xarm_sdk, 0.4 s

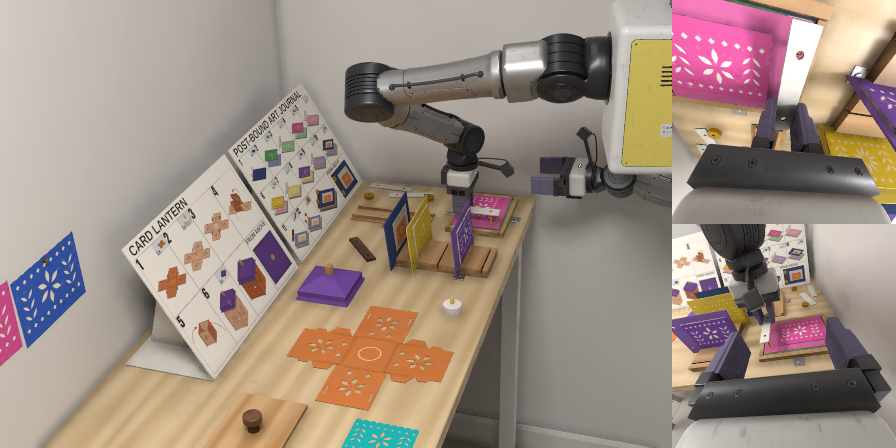R 324 251 950, 21 97 -6, 98 -21 0, 94. L 302 425 880, 0 0 -100, -98 20 0, 21. Base. Camera -1720 342 1937, 86 16 -47, 15 -99 -6
right.set_servo_cartesian([323.5, 250.6, 950.5, 175.9, -86.4, 81.8])
right.set_gripper_position(850)
left.set_servo_cartesian([302.5, 425.3, 880.0, -179.8, 0.0, -101.3])
left.set_gripper_position(186)
base.move(0.0, 0.0, 0.0)

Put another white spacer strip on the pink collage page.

right.set_servo_cartesian([323.4, 250.6, 950.4, 176.1, -86.4, 81.6])
left.set_servo_cartesian([302.2, 424.6, 871.0, -179.8, 0.0, -101.3])
left.set_gripper_position(0)
